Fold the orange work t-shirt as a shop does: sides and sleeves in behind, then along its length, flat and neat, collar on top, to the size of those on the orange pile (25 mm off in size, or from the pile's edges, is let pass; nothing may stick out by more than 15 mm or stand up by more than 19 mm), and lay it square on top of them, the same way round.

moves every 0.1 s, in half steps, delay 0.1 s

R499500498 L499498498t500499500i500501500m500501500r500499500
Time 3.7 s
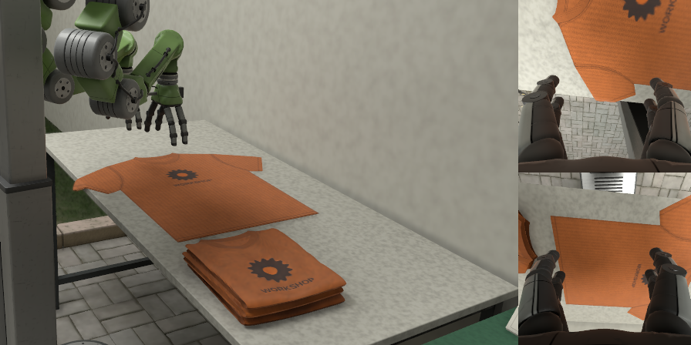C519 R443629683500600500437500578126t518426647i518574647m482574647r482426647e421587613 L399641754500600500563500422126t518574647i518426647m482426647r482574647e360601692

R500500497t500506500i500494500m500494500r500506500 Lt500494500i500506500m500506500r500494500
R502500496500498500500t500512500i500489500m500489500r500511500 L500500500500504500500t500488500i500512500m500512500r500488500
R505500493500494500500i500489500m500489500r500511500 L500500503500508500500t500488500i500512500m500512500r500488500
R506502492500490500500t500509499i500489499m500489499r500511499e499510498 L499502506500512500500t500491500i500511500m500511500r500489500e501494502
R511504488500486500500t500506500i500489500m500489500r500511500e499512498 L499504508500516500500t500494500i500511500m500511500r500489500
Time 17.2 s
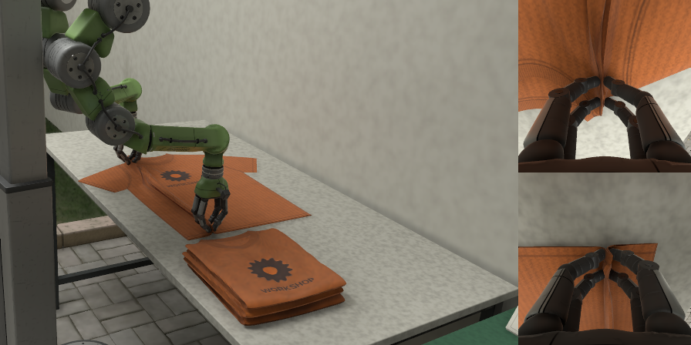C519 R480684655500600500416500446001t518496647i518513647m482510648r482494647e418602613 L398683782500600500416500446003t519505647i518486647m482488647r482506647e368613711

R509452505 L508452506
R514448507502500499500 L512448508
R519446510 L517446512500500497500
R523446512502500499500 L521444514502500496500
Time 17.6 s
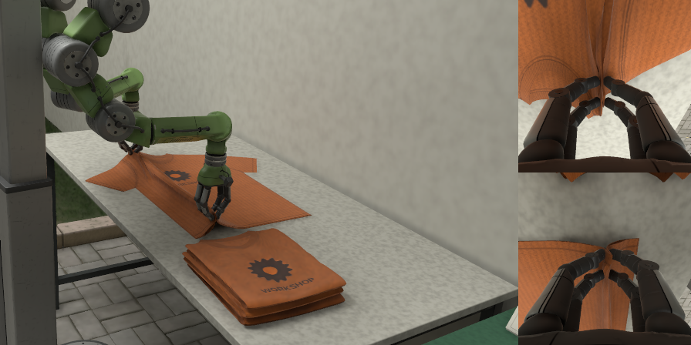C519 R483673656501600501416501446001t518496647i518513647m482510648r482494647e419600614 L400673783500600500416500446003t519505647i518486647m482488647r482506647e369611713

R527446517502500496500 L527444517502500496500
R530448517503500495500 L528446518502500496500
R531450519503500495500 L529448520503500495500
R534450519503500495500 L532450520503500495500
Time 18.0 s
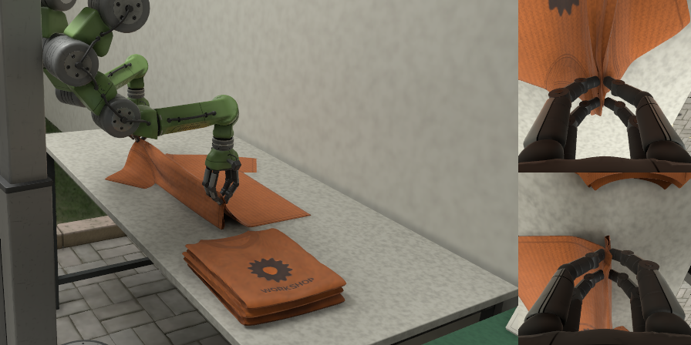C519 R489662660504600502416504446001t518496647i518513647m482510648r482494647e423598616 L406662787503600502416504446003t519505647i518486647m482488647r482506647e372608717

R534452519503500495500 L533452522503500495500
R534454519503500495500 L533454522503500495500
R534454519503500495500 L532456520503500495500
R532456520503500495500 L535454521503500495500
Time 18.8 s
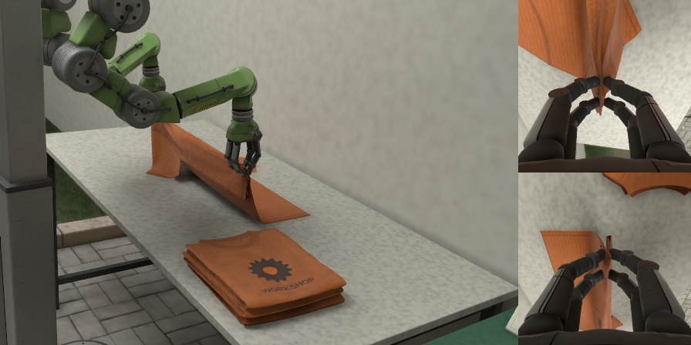C519 R504644669511599507417513446001t518496647i518513647m482510648r482494647e434593624 L421644797510599507417512446003t519504647i518486647m482488647r482506647e379600728

R537458524503500495500 L537460524503500495500
R539460522503500495500 L537460524503500495500
R539462522503500495500 L537460524503500495500
R540464524503500495500 L540462524503500495500
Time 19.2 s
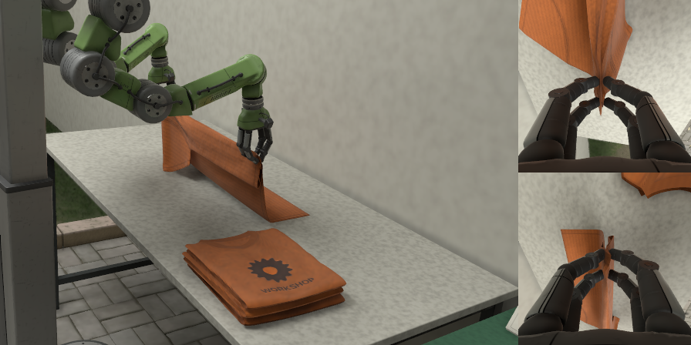C519 R512635675514599509417517446001t518496647i518513647m482510648r482493647e441590628 L430636802514599509417516446003t519504647i518486647m482488647r482506647e384594733

R541464526503500495500 L541464526503500495500
R541464526503500495500 L543464527505500493500
R541466526505500493500 L543464527505500493500
R541468526505500493500 L541466526503500495500
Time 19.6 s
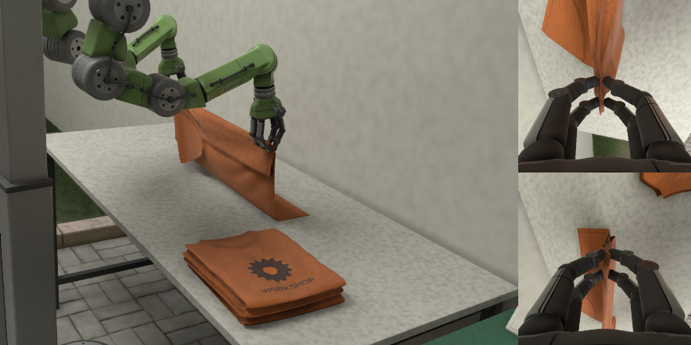C519 R521628681517598511418520447001t518496647i518513647m482510647r482493647e449587633 L439628808517598511418521447003t519504647i518486647m482488647r482506647e389588739

R539472522503500495500 L536470522503500495500
R534474519503500495500 L532476517503500495500
R525480515 L527482514
R519486510503500497500 L520484512503500497500
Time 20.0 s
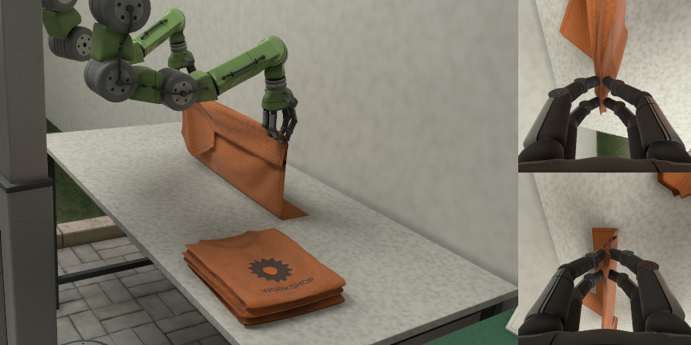C519 R529623686521597513419524447001t518496647i518513647m482510647r482493647e455584637 L447623813520597513419524447003t519504647i518485647m482488647r482506647e394583744

R514490507 L511488507503500497500
R507494502 L505492503
L503494500
hold
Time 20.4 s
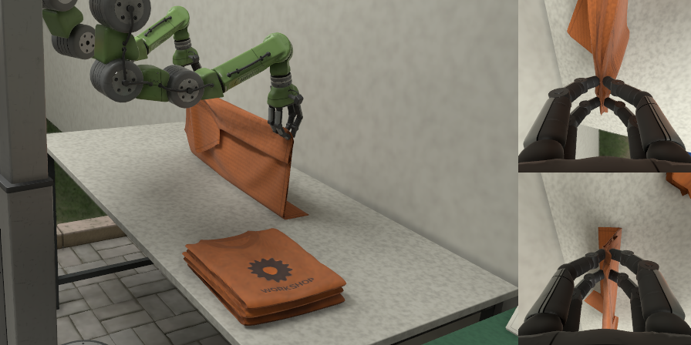C519 R532621688521597514419525447001t518496647i518513647m482510647r482493647e457583638 L450621815521597514419525447003t519504647i518485647m482488647r482506647e395582745

hold
hold
hold
R499498498
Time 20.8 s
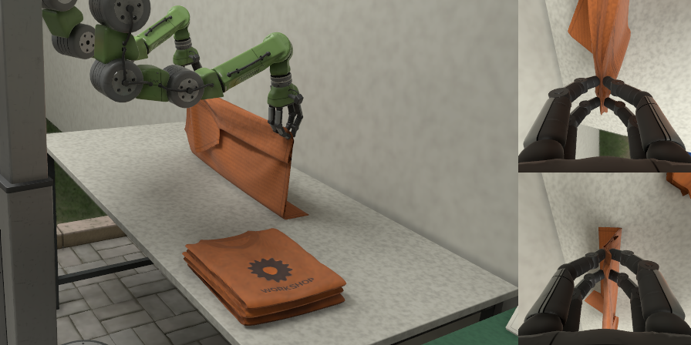C519 R532621688521597514419525447001t518496647i518513647m482510647r482493647e456583638 L450621815521597514419526447003t519504647i518485647m482488647r482506647e395582745

hold
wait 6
R497500497 L497500497
R496502495 L495502497
R494504492 L492504494
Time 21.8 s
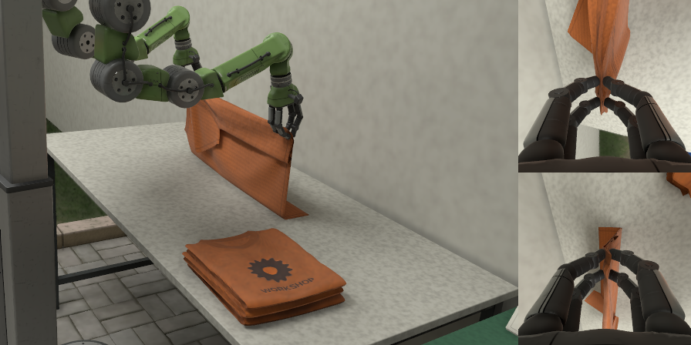C519 R532622688521597514419525447001t518496647i518513647m482510647r482493647e456583638 L450622815521597514419526447003t519504647i518485647m482488647r482506647e395582744

R491508492 L488506492
R487512490 L486512489
R483516488 L483516488
R481518487 L481518487
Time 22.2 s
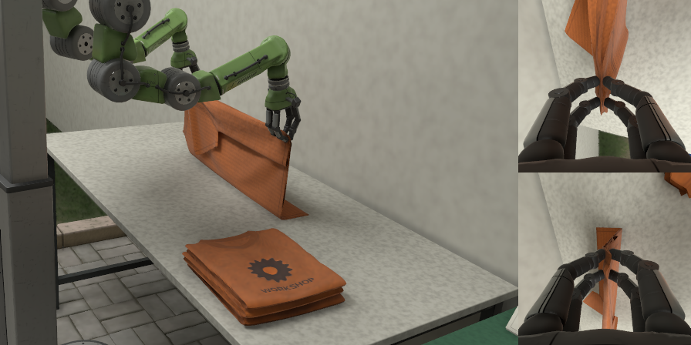C519 R530624686521597514419526447001t518496647i518513647m482510647r482493647e454585636 L447624814521597514419526447003t519504647i518485647m482488647r482506647e393585742

R477524485 L477522485
R475528482 L475528482
R471530480 L472528482
R469532478 L471530480
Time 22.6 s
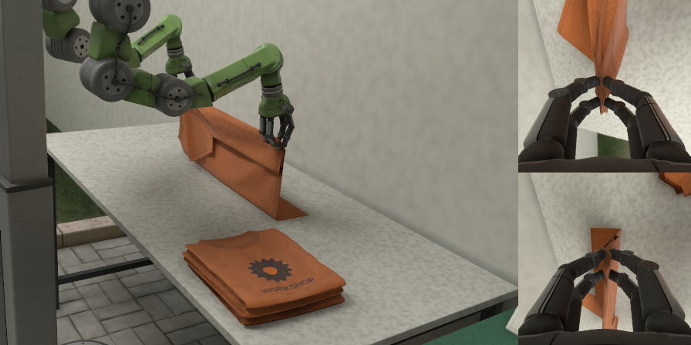C519 R526629683521597514419526447001t518496647i518513647m482510647r482493647e450588634 L443629811521597514419526447003t519504647i518485647m482488647r482506647e390588740

R469532478 L469532478
R469532478 L468532480
R469532478 L468532480
R469534478502500499500 L469532478502500499500
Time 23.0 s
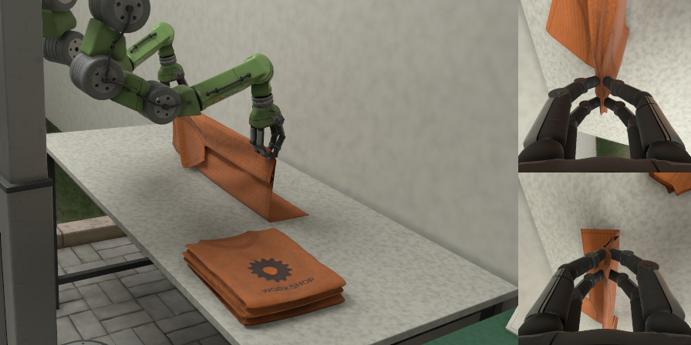C519 R519637679521597514419526447001t518496647i518513647m482510647r482493647e442593629 L436637807522597514419526447003t519504647i518485647m482488647r482506647e384596733

R469534478 L469532478
R467532478 L467532478
R468532477 L467532478
R469534478 L469532478
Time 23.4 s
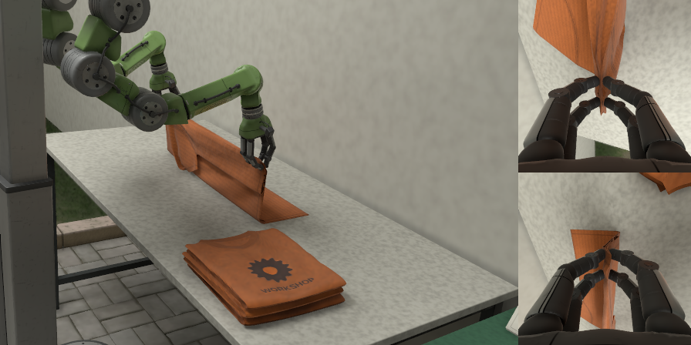C519 R512644675522596515419526447001t518496647i518513647m482510647r482493647e434597624 L430644802522596515419527448003t519504647i518485647m482488647r482506647e379601727

R469532478500500497500 L469532478
R468532480 L468532480502500499500
R467532478 L467532478
R468532477 L467530478
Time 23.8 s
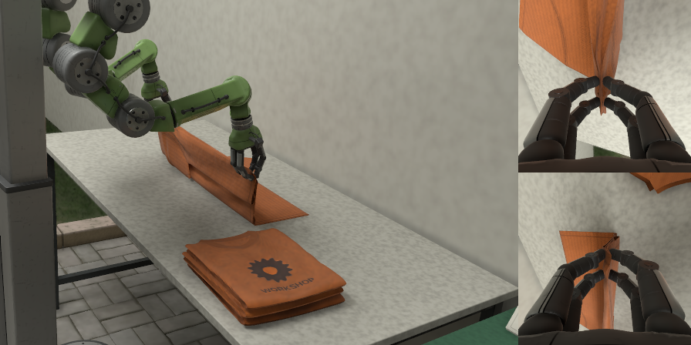C519 R506651671523596515419528447001t518496647i518513647m482510647r482493647e427600619 L423651798523596515419527448003t519504647i518485647m482488647r482506647e375605721

R468532477502502499500 L468530477500500497500
R469530478 L469530478
R467532478502500499500 L468530480
R467530478 L467530478502500499500
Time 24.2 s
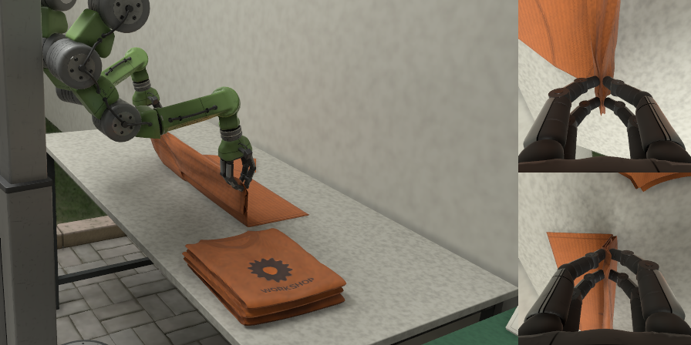C519 R499658666524596515419529448001t518496647i518513647m482510647r482493647e420601614 L417658794524596515420528448003t519504647i518485647m482488647r482506647e370608715

R467532478 L467530478
R468530477502500499500 L467530478
R467530475 L467528478502500499500
R465530477502500499500 L465530477
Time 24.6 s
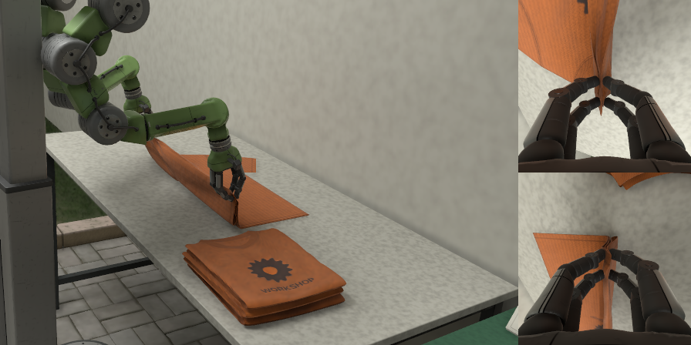C519 R493664662524596516420529448001t518496647i518513647m482510647r482493647e414602611 L411664790525596516420529448003t519504647i518485647m482488647r482505647e367610710

R465530477500500497500 L467528478502500499500
R467528478 L467530478502500499500
R467528478502500499500 L467528478
R465528477502500499500 L465528477502500499500
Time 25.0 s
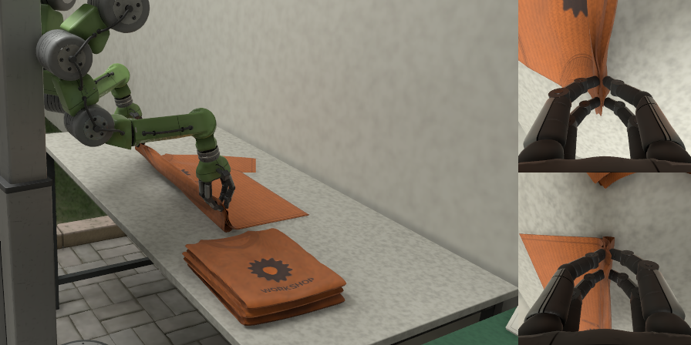C519 R485671658526595516420530448001t518496647i518513647m482510647r482493647e406602605 L403671785526595517420530448003t519504647i518485647m482488647r482505647e363613702

R465528477 L465528477502500499500
R465530477502500499500 L465526477
R465528477503500497500e465506477 L465528477502500499500e493500482
R465528477e477506485 L465528477503500497500e492508468
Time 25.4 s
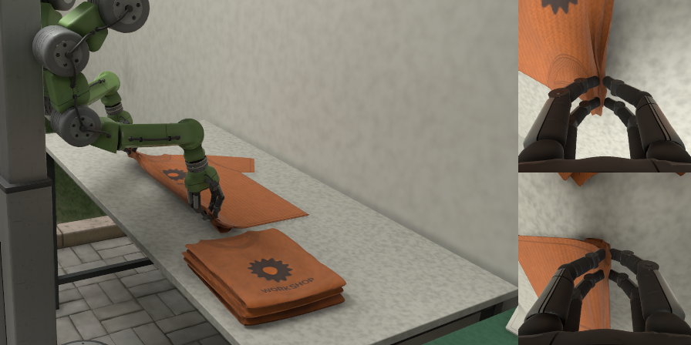C519 R478677653527595517420532449001t518496647i518513647m482510647r482493647e399602600 L396677781526595517420531449003t519504646i518485647m482488647r482505647e361613695

R468524477500500497500 L467526478
R469524478500500497500 L471522480
R473520483 L473518483502500499500
R477518485502500499500 L477516485
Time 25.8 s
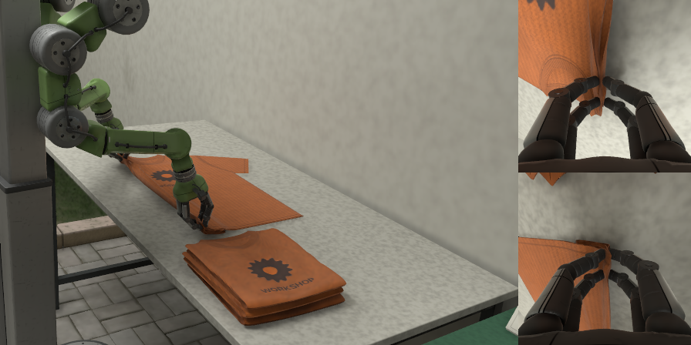C519 R473682649528594518421533449001t518496647i518513647m482510647r482493647e394601597 L390682777528594518420533449003t519504646i518485647m482488647r482505646e360615691

R481514487 L481514487
R484512487502500499500 L486512489
R488508492 L487510490
R492506494 L491506495
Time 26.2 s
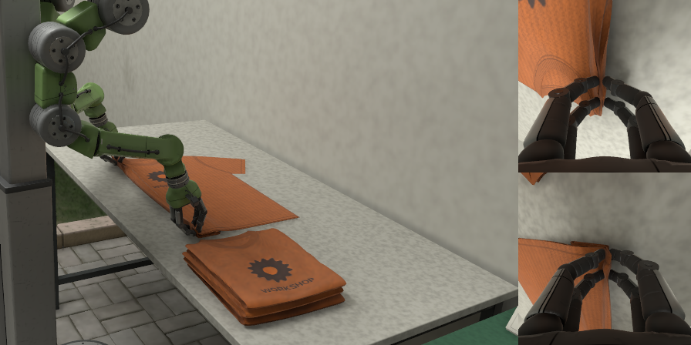C519 R469685647529594519421534449001t518496647i518512647m482510647r482493647e390600595 L386685774528594519421534449003t519504646i518485647m482488647r482505646e360615687

R495504497 L495504497500500497500
hold
R499502498
L500498500
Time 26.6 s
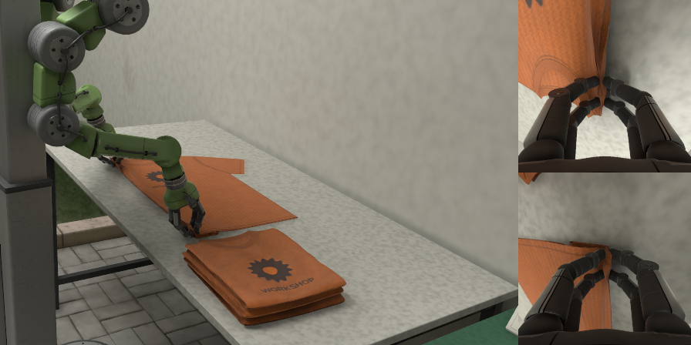C519 R468685646529594519421534449001t518496647i518512647m482510647r482493647e390600594 L386685774529594519421535449003t519504646i518485647m482488647r482505646e360615687

hold
hold
hold
hold
L500500500
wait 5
R499498498498500504500t500523486i500466480m500466479r500532479 L499498498498500504500t499480487i500534480m500534480r500469480
R497498497495500507500t500502495i500487492m500488492r500509492 L497496500496500508500t499500496i500514492m500513492r500492493
R497498497495500509500t500477499i500514499m500516499r500481499e509508508 L496496498493500511500t500524500i500488499m500486499r500521500
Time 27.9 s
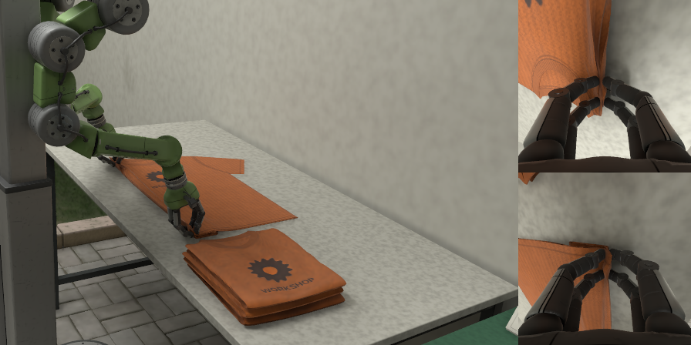C519 R468685646527595517420532448001t518495647i518512647m482510647r482493647e391600595 L385685774526595517420532449003t519505646i518486647m482488647r482506646e360615687

R497498497493500511500t500472500i500525500m500527500r500470500 L496498495493500511500t500530500i500477499m500476499r500531500
R496496495492500512500t500470500i500530501m500532500r500466500e512514508 L496498495492500512500t500531500i500471501m500471500r500534500
R493496495492500512500t500482500i500519501m500520500r500479500 L493496495492500512500t500517500i500482501m500481500r500521500
R491496495492500512500t500493500i500507500m500507500r500493500 L491496495492500512500t500505500i500493500m500493500r500507500
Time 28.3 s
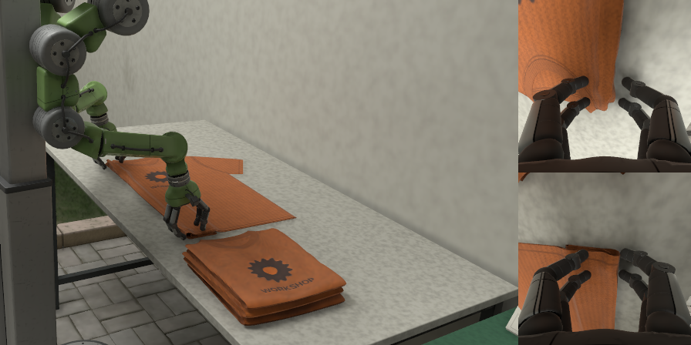C519 R466685645519597512418522447057t518464646i518537646m482537646r482463646e393602597 L384685773518598512418522447059t519538646i518463646m482463646r482538646e360615690

R488496492492500512500 L488496492492500512500i500500501
R484498490493500514500t500501500i500499500 L485496491492500512500i500501500
R484498490493500514500m500499500r500501500 L483496488492500512500m500501500
R483498488493500511500 L483498488493500511500r500499500
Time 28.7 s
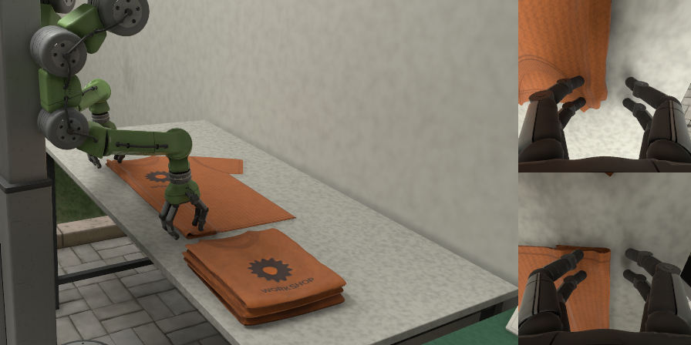C519 R463684643510599507417512446059t518463647i518538647m482537647r482462647e395602598 L381684771510599506417512446059t519537646i518463647m482462646r482538647e360615692

R481498487494500508500 L481498487495500509500
R481496487494500508500 L481496487496500508500
R481494487496500508500 L481494487496500508500
R481492487496500508500 L481492487495500507500
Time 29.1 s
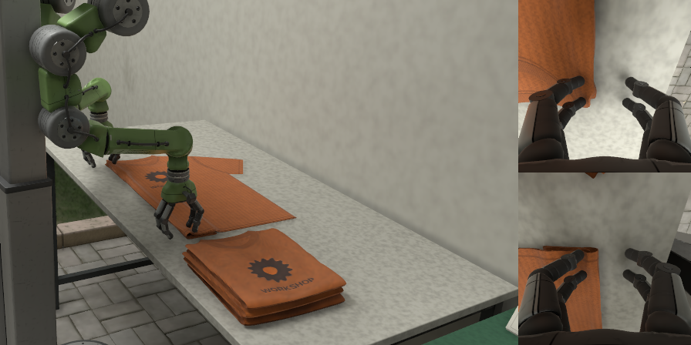C519 R459683641504600503416505446058t518463646i518537647m482537647r482463647e395601598 L377683768504600503416505446058t519537646i518463646m482462646r482537647e360614691

R483490488497500505500 L481488487497500505500
R485482491497500503500 L484482490497500505500
R488476492498500504500 L488476492
R492470494 L493468495
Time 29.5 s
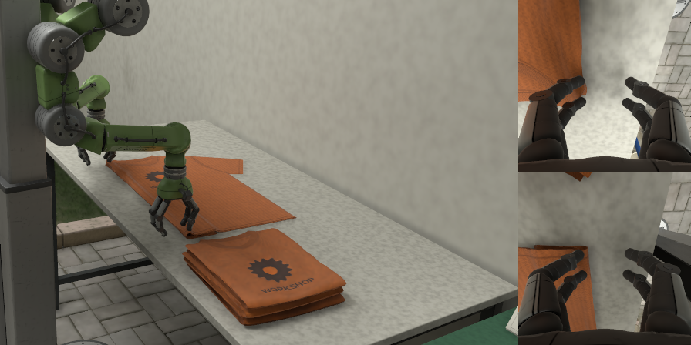C519 R456680639501600501416502446058t518463646i518537647m482537647r482463647e393600597 L374680767501600501416501446058t519537646i518463646m482463646r482537647e360614690

R499466498 L497464497498500501500
R505462503 L505462503
R511462507 L512464506
R516468510 L516468510
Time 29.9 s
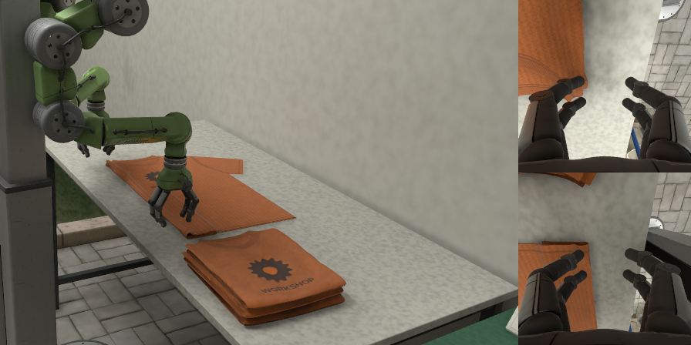C519 R457672639500600501416501446058t518463646i518537647m482537647r482463647e393598597 L374672766500600500416500446058t519537646i518463646m482463646r482537647e360612691

R519476510 L519474513
R514486507 L512486508
L504496502
hold
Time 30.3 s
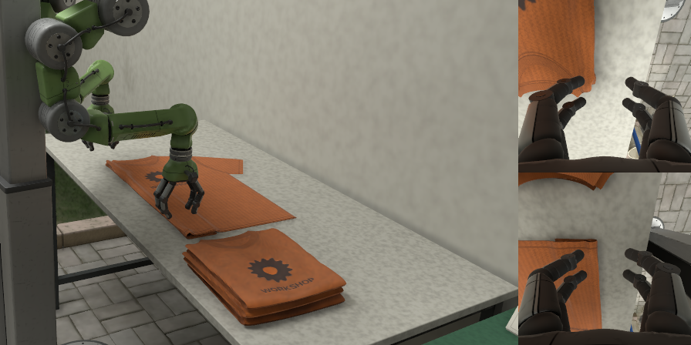C519 R459669641500600500416500446058t518463646i518537647m482537647r482463647e395598598 L377669768500600500416500446058t519537646i518463646m482463646r482537647e360611693

hold
R504496502e507494502 L506496501e500484503
R512492508e512498506 L514492507e502484509
R524488517e523510512 L525486515e505490519
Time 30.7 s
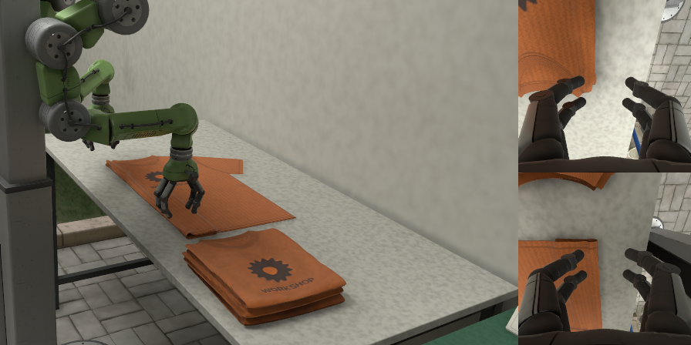C519 R460668641500600501416500446058t518463646i518537647m482537647r482463647e396597599 L378668769500600500416500446058t519537646i518463646m482463646r482537647e361609694

R535486523e532524520 L538486521e508498529
R549480532 L552480529e514496540
R560478539e560524539 L563478536e510496525
R567478544 L570476541
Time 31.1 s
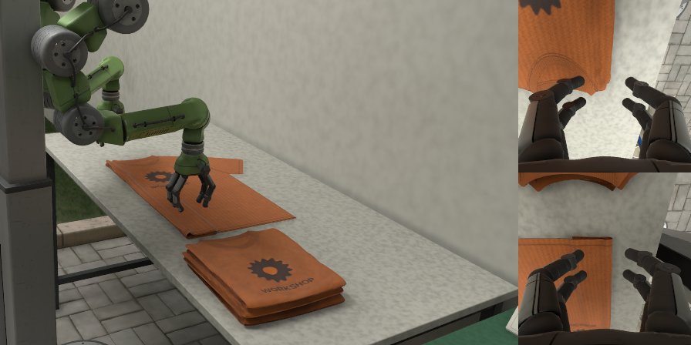C519 R470664648500600500416500446058t518463646i518537647m482537647r482463647e406602605 L388664775500600501416500446058t519537646i518463646m482463646r482537647e363608702

R569478547 L574476543
R570478548 L575476545
R571478546 L574480543
R571478546 L573478541
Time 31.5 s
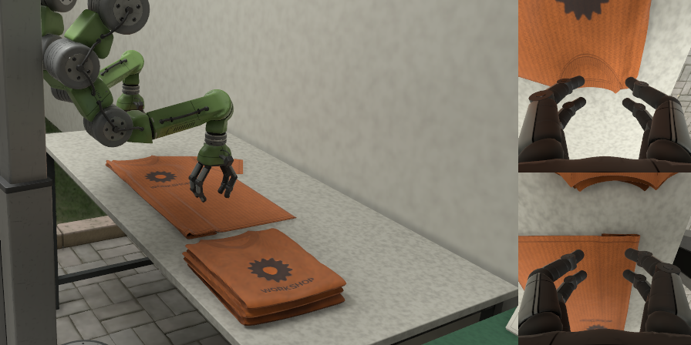C519 R485660658500600500416500446058t518463646i518537647m482537647r482463647e421604615 L404660784499600500416499446058t519537646i518463646m482463646r482537647e371605715

R569478544 L573478541
R568478545 L573478541
R568480545 L574480540
R569480547 L574480540
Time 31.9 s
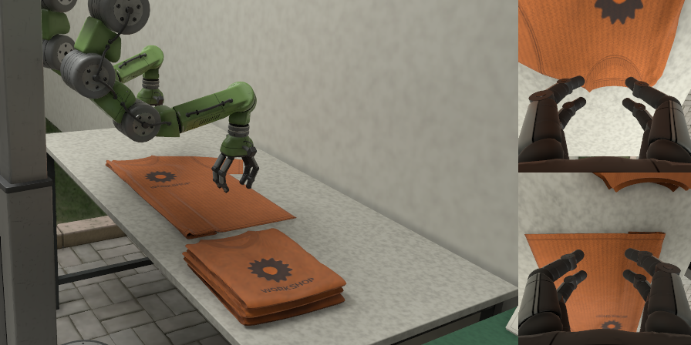C519 R500656668499600500416500446058t518463646i518537647m482537647r482463647e436602625 L419656793499600500416499446058t519537646i518463646m482463646r482537647e381599727

R569482544 L573480541
R567482544 L570480541
R561482540 L566480537
R552484535 L554484531
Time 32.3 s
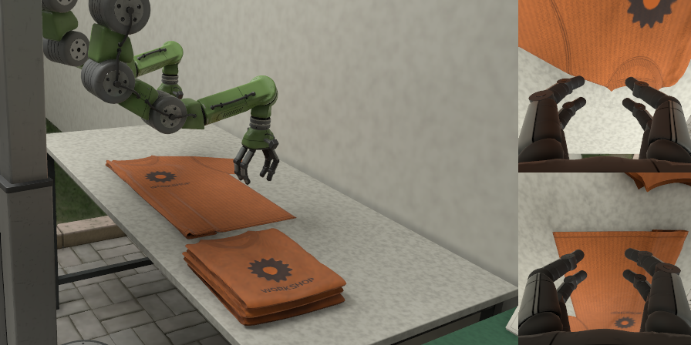C519 R514653678499600500416499446058t518463646i518537647m482537647r482463647e450598635 L435653802499600499416499446058t519537646i518463646m482463646r482537647e391590739

R541488526 L543486524
R525490515 L527490514
R515492509 L516492507
hold
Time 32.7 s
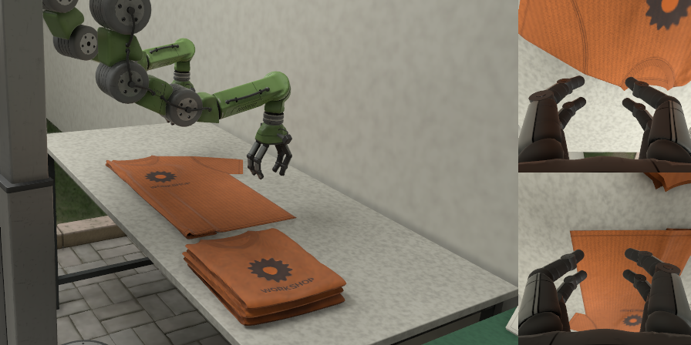C519 R521651682500600500416500446058t518463646i518537647m482537647r482463647e457595639 L442651807499600500416499446058t519537646i518463646m482463646r482537647e397584744

hold
hold
hold
L499498498
hold
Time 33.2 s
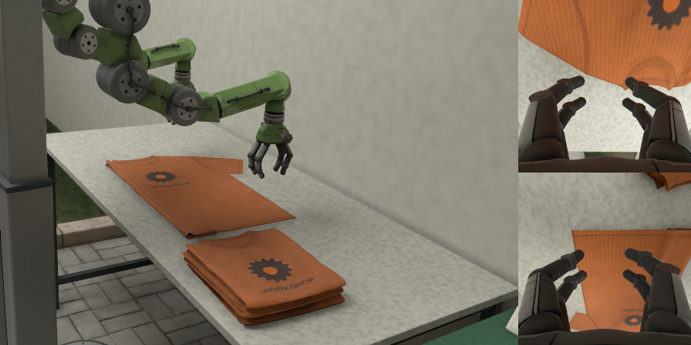C519 R521651682500600500416500446058t518463646i518537647m482537647r482463647e457595639 L442651807500600500416500446058t519537646i518463646m482463646r482537647e397584744

hold
hold
L497496497
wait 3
R499502498 L499502498
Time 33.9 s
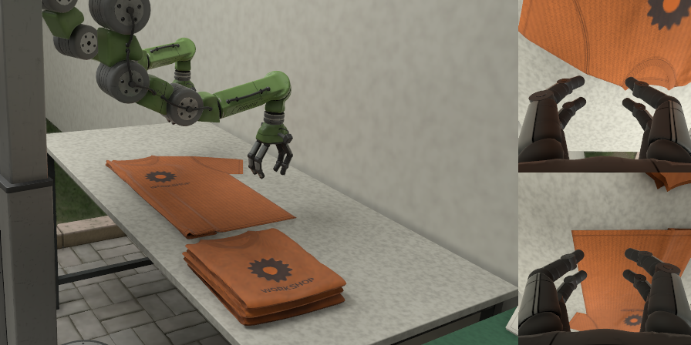C519 R521651682500600500416500446058t518463646i518537647m482537647r482463647e457595639 L442651807500600500416500446058t519537646i518463646m482463646r482537647e397584744

R499514498 L499514498
R499530498e503524503 L497528497e501530502
R500544497e503542503 L497542497e501548502
R497552497e503550503 L497552497e501554502
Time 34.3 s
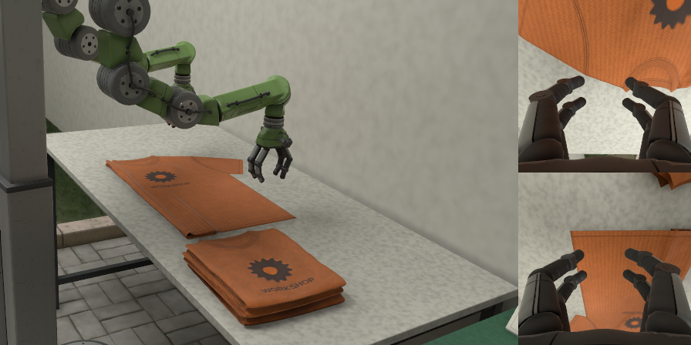C519 R521657682500600500416500446058t518463646i518537647m482537647r482463647e457600639 L442657807500600500416500446058t519537646i518463646m482463646r482537647e397590744

R499546498e503546503 L502548499e503546503
R499548498e503548503 L500548497e503546503
R499546498e503548503 L497544497e501544502
R499544498e503544503 L497542497e501542502
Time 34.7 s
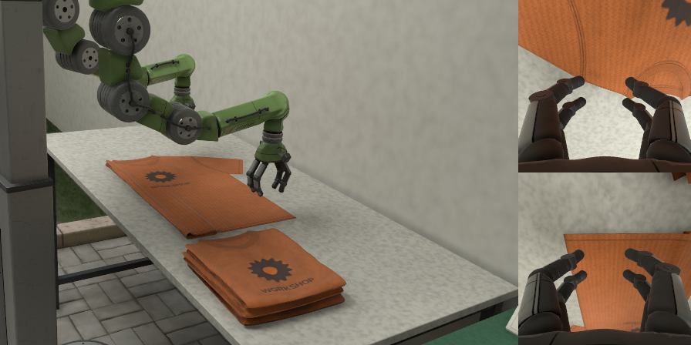C519 R521668682500600500416500446058t518463646i518537647m482537647r482463647e457610639 L442667807500600500416500446058t519537646i518463646m482463646r482537647e397600744

R499540498e503542503 L497540497e503540503
R499540498e503542503 L497540497e503540503
R499534498e503540503 L499534498e503540503
R499520498e503530503 L499520498e503532503
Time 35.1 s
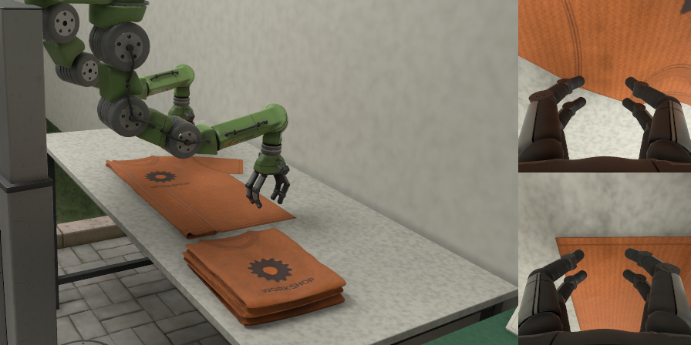C519 R521676682500600500416500446058t518463646i518537647m482537647r482463647e457619639 L442676807500600500416500446058t519537646i518463646m482463646r482537647e397609744

hold
hold
hold
hold
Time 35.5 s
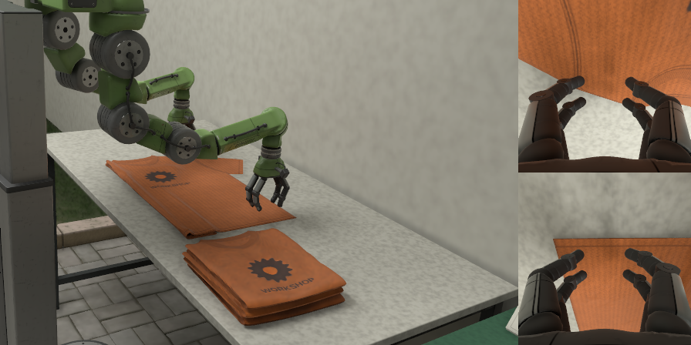C519 R521677682500600500416500446058t518463646i518537647m482537647r482463647e457621639 L442677807500600500416500446058t519537646i518463646m482463646r482537647e397611744

hold
R500506497 L499504498
R500510497 L499510498
R499516498 L497516497
